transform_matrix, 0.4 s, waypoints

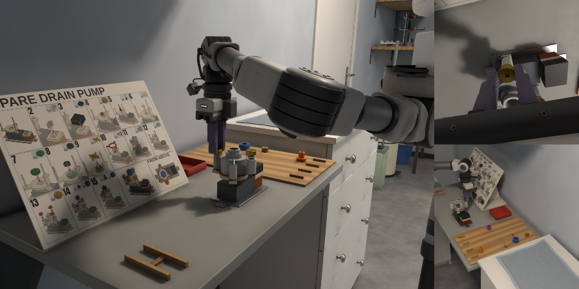R 660 3 122, 0 0 -100, -27 -96 0, 23. Base. Camera 419 858 363, 26 -93 -26, -96 -27 1
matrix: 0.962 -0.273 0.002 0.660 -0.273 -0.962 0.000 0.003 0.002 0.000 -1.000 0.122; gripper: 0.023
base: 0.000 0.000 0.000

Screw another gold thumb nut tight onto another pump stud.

matrix: 0.751 -0.661 0.011 0.660 -0.661 -0.751 0.000 0.003 0.008 -0.007 -1.000 0.123; gripper: 0.038
